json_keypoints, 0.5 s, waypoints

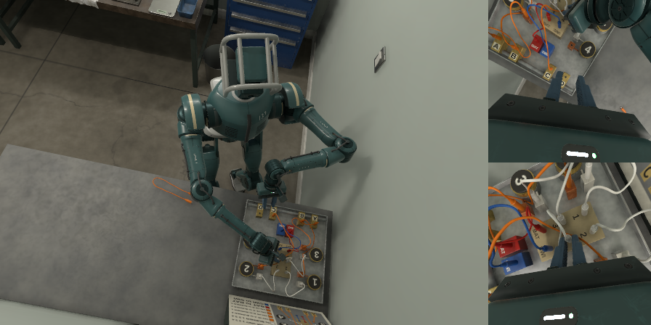R 654 50 852, 33 48 -81, 83 -56 0, 11. L 447 33 1013, 39 -3 -92, -8 -100 0, 27. Base. Camera 727 -292 2203, -37 20 -91, 23 96 12
{"right": {"points": [613.9, -7.4, 950.1, 640.9, 58.7, 852.4, 666.2, 41.4, 852.6]}, "left": {"points": [399.9, 36.9, 1123.4, 444.8, 9.9, 1012.9, 448.5, 56.7, 1013.0]}, "base": [0.0, 0.0, 0.000]}

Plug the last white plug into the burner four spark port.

{"right": {"points": [613.9, -7.4, 937.8, 645.2, 55.6, 840.0, 661.9, 44.2, 840.1]}, "left": {"points": [400.5, 37.2, 1123.0, 445.3, 10.1, 1012.4, 449.1, 56.9, 1012.5]}, "base": [-0.1, -0.2, 0.000]}
